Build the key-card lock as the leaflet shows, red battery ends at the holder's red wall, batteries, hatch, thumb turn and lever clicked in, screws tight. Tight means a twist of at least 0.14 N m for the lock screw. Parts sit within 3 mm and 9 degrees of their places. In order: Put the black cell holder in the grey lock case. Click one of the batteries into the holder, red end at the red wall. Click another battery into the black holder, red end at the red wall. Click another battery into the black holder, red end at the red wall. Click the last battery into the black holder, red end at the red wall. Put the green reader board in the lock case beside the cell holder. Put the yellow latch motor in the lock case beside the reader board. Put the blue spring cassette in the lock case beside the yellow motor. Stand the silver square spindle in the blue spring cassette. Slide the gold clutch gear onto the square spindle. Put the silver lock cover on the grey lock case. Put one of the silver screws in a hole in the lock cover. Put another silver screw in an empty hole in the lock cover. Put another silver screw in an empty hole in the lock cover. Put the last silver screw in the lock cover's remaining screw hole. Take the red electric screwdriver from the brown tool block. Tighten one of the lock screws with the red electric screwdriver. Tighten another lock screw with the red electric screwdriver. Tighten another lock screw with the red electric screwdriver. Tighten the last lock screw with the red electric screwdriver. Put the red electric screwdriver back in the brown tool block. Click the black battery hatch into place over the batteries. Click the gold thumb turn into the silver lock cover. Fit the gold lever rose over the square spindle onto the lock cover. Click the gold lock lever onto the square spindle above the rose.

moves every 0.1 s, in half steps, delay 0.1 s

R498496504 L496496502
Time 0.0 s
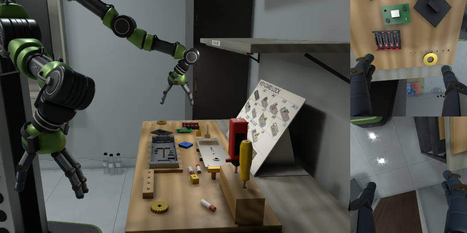C515 R428580395500600500599500487126t500425646i512574647m488574647e391500456 L500580606500600500401500513126t500575645i512426647m488426647e438490610

R514492516502488496500 L505490472499510492500
R540486535505470491500 L523480428500524482500
R567476563508450485500 L531466375500540470500
R583468583510434483500 L530452336498554464500
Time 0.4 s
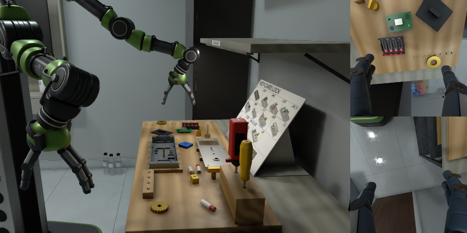C515 R432579399503600502600497496126t500425646i512574647m488574647e391501458 L503578599506600500402506521126t500575645i512426647m488426647e436492608

R586460601512422483500 L512442322495570459500
R581452615512414483500 L491432326493586459500
R567446625512408485500 L463434375494596465500
R554440634509406489500 L441442440499602474500
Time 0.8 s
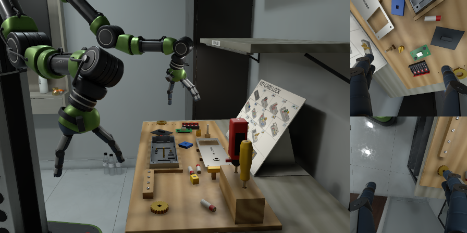C515 R447572416509599512590486541126t500425646i512574647m488574647e391508470 L506568569527596490424528559126t500575645i512426647m488426647e425501595

R538436638507404493500 L427458523508598487500
R523432638505404495500 L419472587514592500500
R506430634502404496500 L415482633519582510500
R492430628500404500500 L410486656524576517500
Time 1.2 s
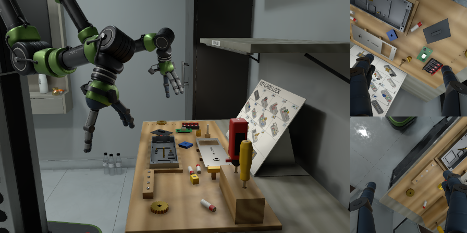C515 R454561439504598520553481583126t500425646i512574647m488574647e387516483 L494561572525595478471528591126t500575645i512426647m488426647e407514598

R477428620496404502500 L403482664528574522500
R464426612491404505500 L398472663531572526500
R451422605487404505500 L393456654535572526500
R440418597485406506500 L392438640537574527500
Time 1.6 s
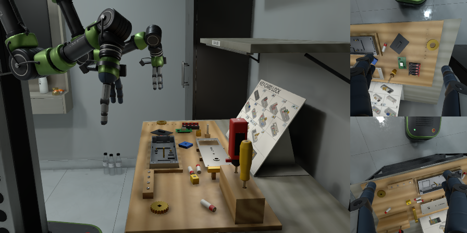C515 R449547462491599514492486599126t500425646i512574647m488574647e376522497 L475556602502599490517510598126t500575645i512426647m488426647e389523609

R435420585483412508500 L397418616540578523500
R433422570481418508500 L404396591542580519500
R439432553481430508500 L420384561543578511500
R445438540481440506500 L436380530540572503500
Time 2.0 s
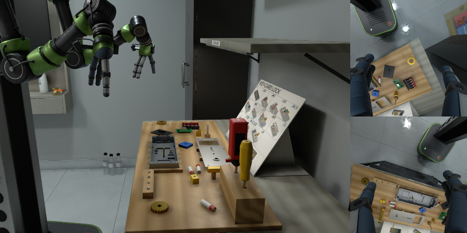C515 R438534475484599495445495583126t500425646i512574647m488574647e366526503 L458540620492598515560492580126t500575645i512426647m488426647e377526613

R459456525485458504500 L458408511530552500500
R476476513492476503500 L477446503516530500500
R490492503
hold
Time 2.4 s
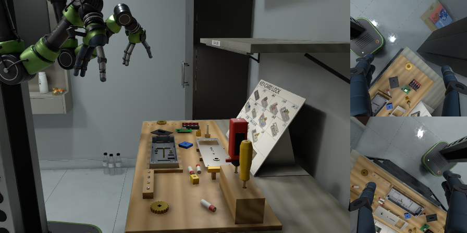C515 R432528478484598486430499572126t500425646i512574647m488574647e361526505 L452528621497596530576483562126t500575645i512426647m488426647e372527613

hold
hold
hold
R496498502
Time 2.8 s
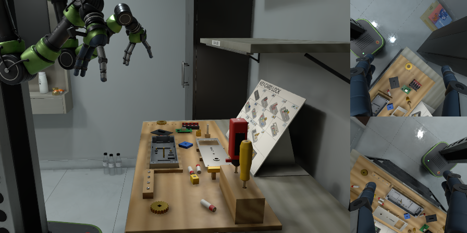C515 R433528478484598486430499572126t500425646i512574647m488574647e361526505 L453528622497595530577483562126t500575645i512426647m488426647e372527613

R494498501 L494498499
L494498499
R496498502
hold
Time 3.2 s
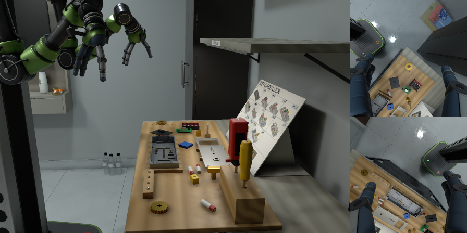C515 R432528478484598486430499572126t500425646i512574647m488574647e361526505 L452528621497595530577483562126t500575645i512426647m488426647e372527613

hold
B502498501
B507491504
B514481509
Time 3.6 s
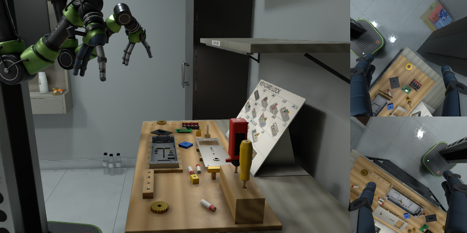C515 R432528478484598486430499572126t500425646i512574647m488574647e361526505 L452528621497596529577483562126t500575645i512426647m488426647e372527613

B521470514
R503504488502500500500 B528461519
B534454522
B538450524
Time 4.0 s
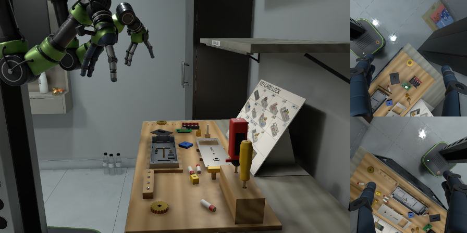C515 R443527468485598485427499568126t500425646i512574647m488574647e370526494 L457527613496596529574483566126t500575645i512426647m488426647e377527602

B541447526
B541447526
B540448526
B537451524
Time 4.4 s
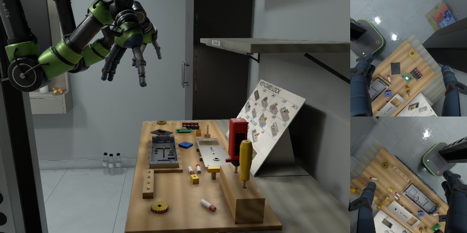C515 R465528452486598484422499563126t500425646i512574647m488574647e389526473 L468528597493595529569483571126t500575645i512426647m488426647e388527582

B533456522
B527463518
B521472514
B514481509
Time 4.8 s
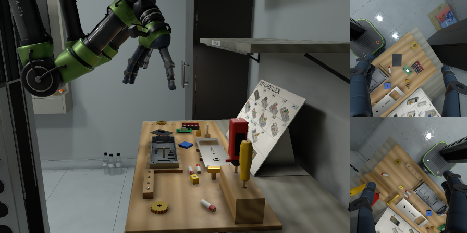C515 R484528439487598484418498558126t500425646i512574647m488574647e408526454 L477527584491595529564483575126t500575645i512426647m488426647e399527562

hold
hold
hold
hold
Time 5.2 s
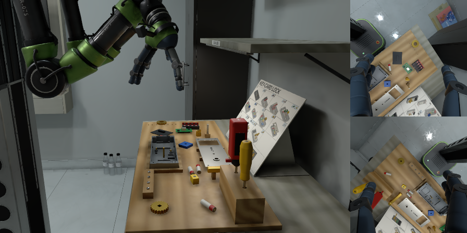C515 R485528439487598483418499557126t500425646i512574647m488574647e410526452 L478528584491595528564483575126t500575645i512426647m488426647e400527561

hold
hold
hold
hold
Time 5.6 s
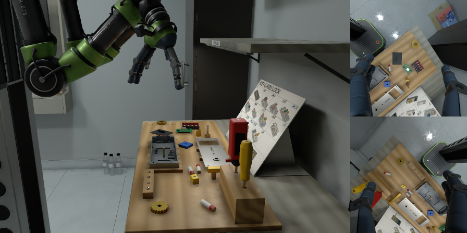C515 R485528439487598483418499557126t500425646i512574647m488574647e410526453 L478528584491596528564483575126t500575645i512426647m488426647e401527561

hold
hold
hold
hold
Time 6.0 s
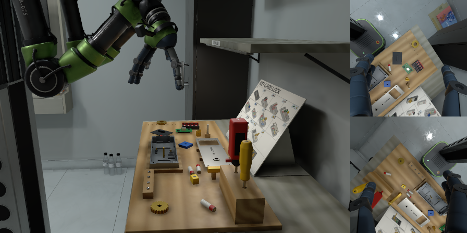C515 R485528439487598483418499557126t500425646i512574647m488574647e410526452 L478528584491596528564483575126t500575645i512426647m488426647e401527561

hold
Rt500507500i500493500m500493500 L508512501502478486500t500492500i500508500m500508500
Rt500512500i500488500m500488500 L514526504501456472500t500488500i500512500m500512500
Ri500489500m500489500 L521542509501432456500t500488500i500512500m500512500
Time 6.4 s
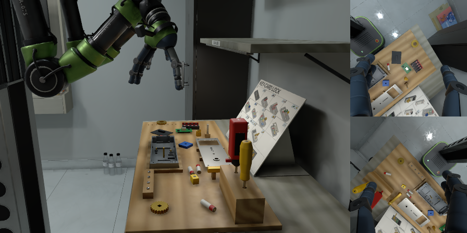C515 R485528439487598483418499557125t500428646i512570647m488570647e410526453 L479529584493596528558481579124t500571646i512430647m488430647e401527561

Rt500511499i500490499m500490499 L525548509500422448500t500489500i500511500m500511500
Rt500511500i500489500m500489500 L527552511497418441500t500489500i500511500m500511500
Rt500511500i500489500m500489500 L527550509494420437500t500489500i500511500m500511500
Rt500512500i500488500m500488500 L525548509490422434500t500489500i500511500m500511500
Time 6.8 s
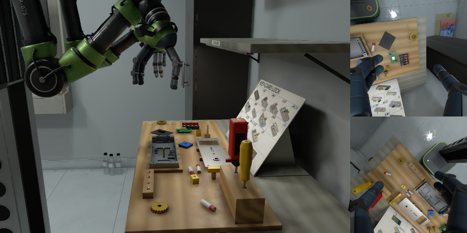C515 R485528439487598483418499557096t500443646i512556647m488556647e410526452 L483537586510595528510471595095t500557646i512445647m488445647e399527561

Rt500511500i500489500m500489500 L525548509488426434500t500489500i500511500m500511500
Rt500511500i500489500m500489500 L525548509482428433500t500496500i500503500m500503500
Rt500503500i500497500m500497500 L525550509478428433500t500483498i500513499m500513499
Rt500516498i500488499m500487499 L527550509470428434500t500499500i500501500m500501500
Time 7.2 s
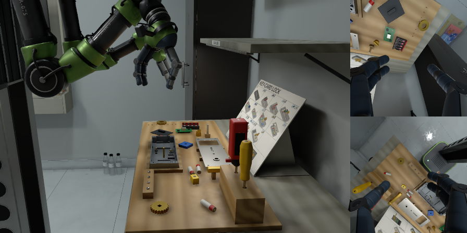C515 R485528439487598483418499557070t500456646i512543647m488543647e410526452 L489546587534589531458485590075t500547646i512454647m488454647e396527561

Rt500505500i500495500m500495500 L529554512463426437500t500483498i500514499m500514499
Rt500516498i500488499m500488499 L533556512455422442500t500504500i500498500m500498500
Rt500497500i500501500m500501500 L537560513446420449500t500504500
Rt500496500i500502500 L539562513439418456500
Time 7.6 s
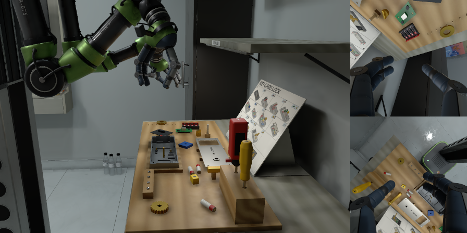C515 R485528439487598483418499557050t500467645i512535646m488534646e410526452 L495555589552580532425525561058t500537645i512462646m488462646e395527561

Rt500493501 L540562515434416464500
L540562515433414474500
L540562515430414481500
L541562513431414492500
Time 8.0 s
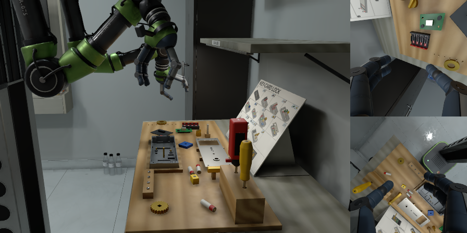C515 R485528439487598483418499557060t500461645i512538646m488537646e410526453 L502567592553580528416555503068t500543645i512458647m488458647e401527563

L541562513432412500500
L543560513435410508500
L543560513438408517500
L543558513445406523500
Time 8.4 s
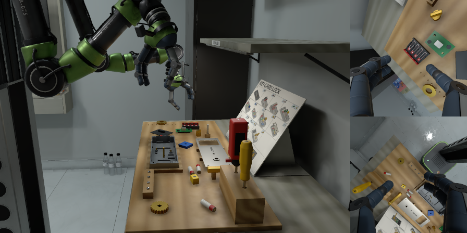C515 R485528439487598483418499557060t500461646i512538646m488538646e410526452 L510578594541589519432544441069t500544645i512458647m488458647e414524568

L541556513450406530500
L537552511458410533500
L533546510466416534500
L525538507476432531500
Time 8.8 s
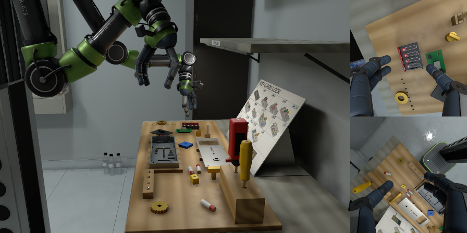C515 R485528439487598483418499557060t500461646i512538646m488538646e410526452 L517588596516598507472512405069t500544645i512458647m488458647e431517577

L517526506485450526500
L508514501492472517500
hold
hold
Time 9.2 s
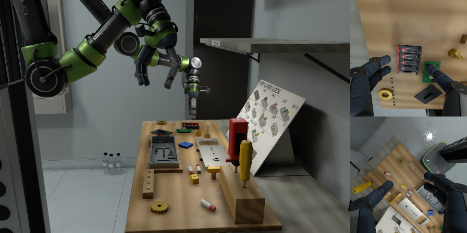C515 R485528440487598483418499557060t500461646i512538646m488538646e410526452 L520593597500600500499500400069t500544645i512458647m488458647e444508583

hold
hold
hold
L498498500
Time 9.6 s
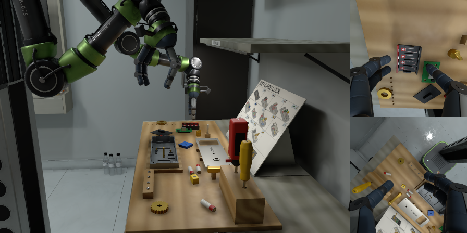C515 R485528439487598483418499557060t500461646i512538646m488538646e410526452 L520593597500600500500500400069t500544645i512458647m488458647e444508583

hold
R500500498 L500498500
hold
hold
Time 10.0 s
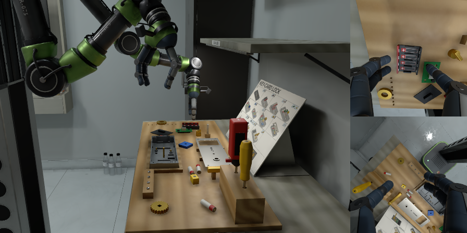C515 R485528439487598483418499557060t500461646i512538646m488538646e410526452 L520593597500600500500500400069t500544645i512458647m488458647e444507584

hold
hold
R498508498e502508500 L496506498e504506502
R498520498e502522500 L496518498e504520502
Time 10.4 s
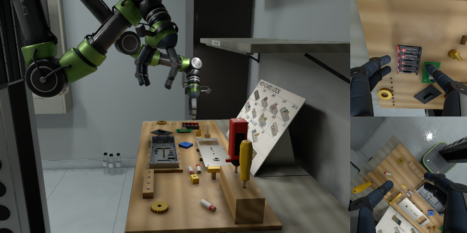C515 R486528439487598483418499557060t500461646i512538646m488538646e410527452 L520593597500600500500500400069t500544645i512458647m488458646e445508584

R496532500e504532500 L496530498e504530502
R498528500e504530500 L498526500e504528502
hold
hold
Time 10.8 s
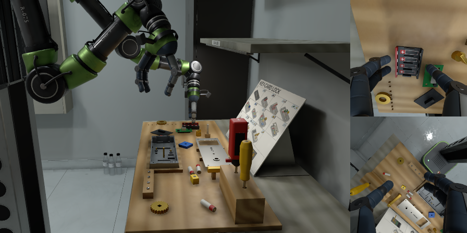C515 R486533439487598483418499557060t500461646i512538646m488538646e410531452 L520598597500600500500500400069t500544645i512458647m488458646e444512583

hold
hold
L494512497
L494524497
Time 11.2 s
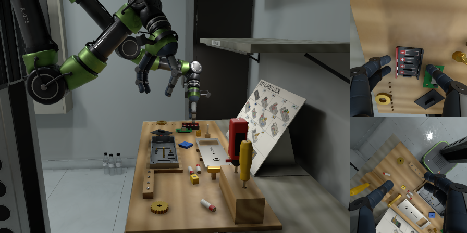C515 R486533439487598483418499557060t500461646i512538646m488538646e410531452 L520598597500600500500500400069t500544645i512458647m488458646e444512584

L494532497498500500500
L496530498
L496522500
L498512500
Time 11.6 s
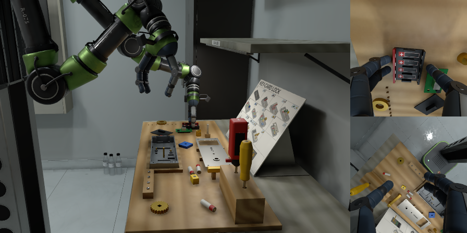C515 R486533439487598483418499557060t500461646i512538646m488538646e410531452 L519603597500600499500499400069t500544645i512458647m488458647e447510585

L496504500
hold
hold
hold
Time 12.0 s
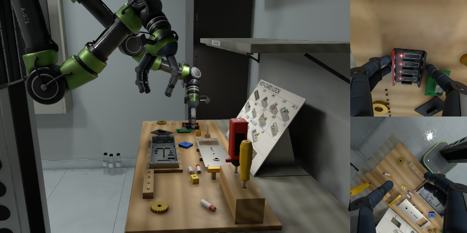C515 R486533439487598483418499557060t500461646i512538646m488538646e410531452 L519605597500600499500499400069t500544645i512458647m488458647e448509585

Lt500496500i500504500m500504500
Lt500495500i500505500m500505500
Lt500495500i500505500m500505500
Lt500495500i500505500m500505500
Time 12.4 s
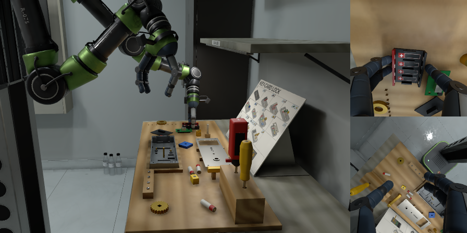C515 R486533439487598483418499557060t500461646i512538646m488538646e410531452 L519605597500600499500499400062t500540645i512461647m488461647e448509585

Lt500495500i500505500m500505500
Lt500499500i500501500m500501500
Lt500493499i500505499m500505499
Lt500486498i500510499m500510499
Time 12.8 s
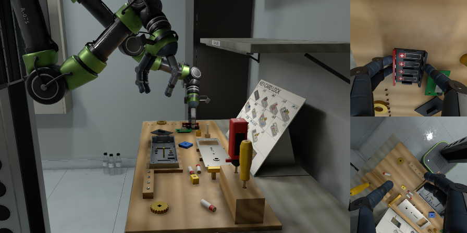C515 R486533439487598483418499557060t500461646i512538646m488538646e410531452 L519605597500600499500499400059t500539646i512463647m488463647e448509585

Lt500482496i500513498m500513498
hold
Lt500483497i500514498m500514498
Li500515498m500515498
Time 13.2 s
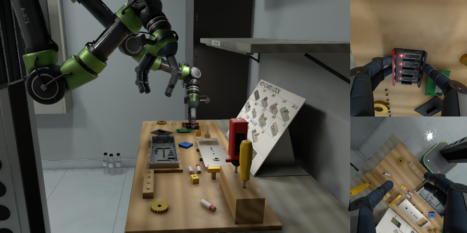C515 R486533439487598483418499557060t500461646i512538646m488538646e410531452 L519605597500600499500499400057t500537645i512463646m488463646e448509585

hold
hold
hold
L498484498503502494500
